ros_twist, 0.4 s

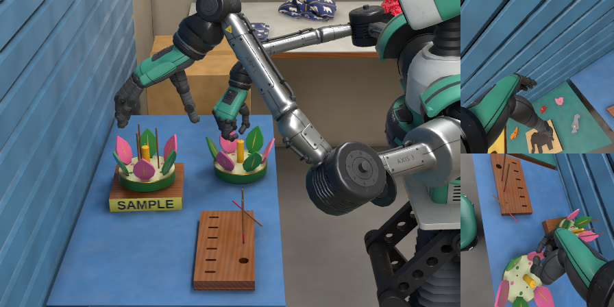R 437 -382 954, -18 -20 -96, 68 68 -27, 0, tips 17 35 106, 19 57 107, 7 43 71, -10 42 62, -21 40 57. L 556 246 1306, 1 0 -100, -100 0 -1, 96, tips 15 12 123, 21 -106 124, 4 -106 125, -13 -107 122, -28 -104 102. Base. Camera 396 1381 1831, 3 -88 -47, -100 -3 -1

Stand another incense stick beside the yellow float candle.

right_twist: {linear: {x: -0.016, y: 0.251, z: 0.032}, angular: {x: 0.25, y: -0.23, z: 0.00}}
right_gripper: {position: 0.007}
right_thumb: {thumb_x: 0.000, thumb_y: 0.000, thumb_z: 0.000}
right_index: {index_x: -0.001, index_y: 0.003, index_z: 0.001}
right_middle: {middle_x: 0.000, middle_y: 0.002, middle_z: 0.006}
right_ring: {ring_x: 0.000, ring_y: 0.000, ring_z: 0.006}
right_little: {little_x: -0.001, little_y: -0.003, little_z: 0.002}
left_twist: {linear: {x: 0.000, y: 0.000, z: 0.000}, angular: {x: 0.00, y: 0.00, z: 0.00}}
left_gripper: {position: 0.096}
left_thumb: {thumb_x: 0.000, thumb_y: 0.000, thumb_z: 0.000}
left_index: {index_x: 0.000, index_y: 0.000, index_z: 0.000}
left_middle: {middle_x: 0.000, middle_y: 0.000, middle_z: 0.000}
left_ring: {ring_x: 0.000, ring_y: 0.000, ring_z: 0.000}
left_little: {little_x: 0.000, little_y: 0.000, little_z: 0.000}
cmd_vel: {linear: {x: 0.000, y: 0.000}, angular: {z: 0.000}}
